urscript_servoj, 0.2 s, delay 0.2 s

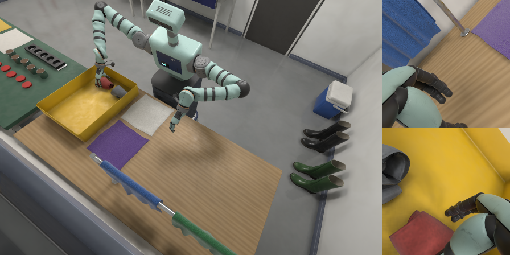R joints 55 117 -66 135 80 -46 67, 378 -389 858, -19 1 -98, 98 -4 -19, 81, tips 13 -8 104, 18 85 106, 3 87 105. L joints 89 93 -69 129 91 -78 88, 493 268 973, 0 0 -100, -100 0 0, 40, tips 13 -13 104, 18 -66 105, 3 -66 105. Torso joints 176. Base. Camera 954 526 1832, -50 -17 -85, -47 88 10
servoj([0.9533, 2.0450, -1.1599, 2.3555, 1.4033, -0.8034, 1.1622]) # right
rq_move(0) # right
set_thumb([0.013, -0.008, 0.104]) # right
set_index([0.018, 0.085, 0.106]) # right
set_middle([0.003, 0.087, 0.105]) # right
servoj([1.5583, 1.6270, -1.1981, 2.2542, 1.5958, -1.3697, 1.5345]) # left
rq_move(128) # left
set_thumb([0.013, -0.013, 0.104]) # left
set_index([0.018, -0.066, 0.105]) # left
set_middle([0.003, -0.066, 0.105]) # left
set_torso([0.176])
set_base([0.000, 0.000, 0.0000])

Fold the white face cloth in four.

servoj([1.0092, 2.1283, -1.0848, 2.3625, 1.6075, -0.8407, 1.0529]) # right
rq_move(1) # right
set_thumb([0.013, -0.007, 0.105]) # right
set_index([0.018, 0.086, 0.106]) # right
rq_move(127) # left
